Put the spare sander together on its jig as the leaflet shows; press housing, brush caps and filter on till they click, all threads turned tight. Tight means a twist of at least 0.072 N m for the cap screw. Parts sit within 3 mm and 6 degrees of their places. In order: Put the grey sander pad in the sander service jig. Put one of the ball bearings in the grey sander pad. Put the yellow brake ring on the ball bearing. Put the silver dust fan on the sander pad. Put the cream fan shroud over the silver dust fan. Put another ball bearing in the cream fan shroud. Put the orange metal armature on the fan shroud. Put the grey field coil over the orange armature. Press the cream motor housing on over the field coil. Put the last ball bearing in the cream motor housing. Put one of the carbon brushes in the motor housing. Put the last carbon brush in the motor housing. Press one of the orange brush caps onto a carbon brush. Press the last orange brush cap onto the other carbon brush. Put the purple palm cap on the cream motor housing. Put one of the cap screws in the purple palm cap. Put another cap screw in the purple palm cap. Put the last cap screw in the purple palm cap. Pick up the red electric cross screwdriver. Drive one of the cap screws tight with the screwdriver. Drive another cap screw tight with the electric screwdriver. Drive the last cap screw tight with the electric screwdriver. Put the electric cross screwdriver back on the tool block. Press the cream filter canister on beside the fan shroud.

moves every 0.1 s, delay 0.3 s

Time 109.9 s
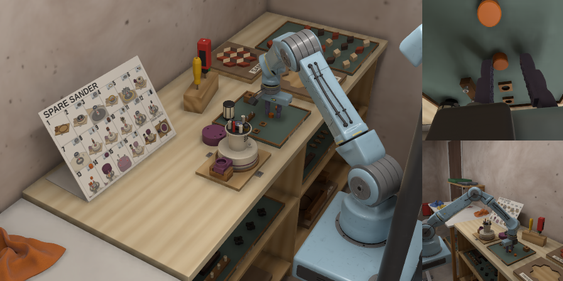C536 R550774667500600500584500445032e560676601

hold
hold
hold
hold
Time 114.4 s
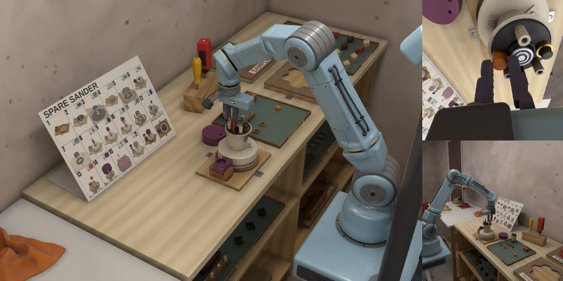C536 R511739610500600500584500445018e557649554

hold
R500500500500500500514
hold
hold
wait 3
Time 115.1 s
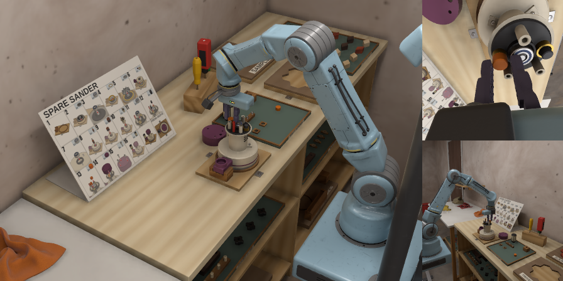C536 R511739610500600500584500445032e557649554

hold
R500500501
R500495502
R502485504
R508483512
R516489525
R523499536
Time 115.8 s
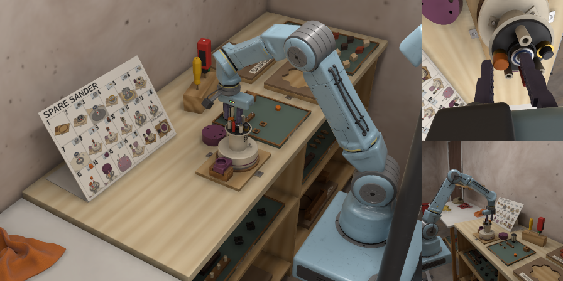C536 R511737610500600500584500445032e558648554

R526507541
R527513543
R527515543
R527515542
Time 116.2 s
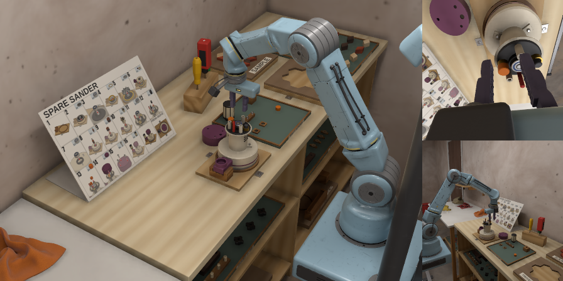C536 R519734622500600500584500445032e560649561

R527515542
R527515542
R527515542
R526515542
